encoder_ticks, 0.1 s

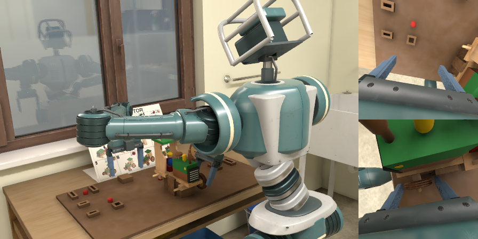R joints 80 22 -103 121 67 -56 13, 300 54 67, 0 42 -91, 100 1 0, 76. L joints 112 75 -113 120 94 -85 44, 377 330 164, 0 0 -100, 0 -100 0, 102. Torso joints 352. Base. Camera -710 852 640, 79 -55 -25, -58 -81 -4
2960,2296,872,3422,2816,1409,2198,76,3317,2896,759,3409,3115,1083,2548,102,352,0,0,2048

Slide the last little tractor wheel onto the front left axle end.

2989,2313,876,3445,2843,1408,2197,106,3327,2874,773,3422,3126,1081,2547,80,353,0,0,2048
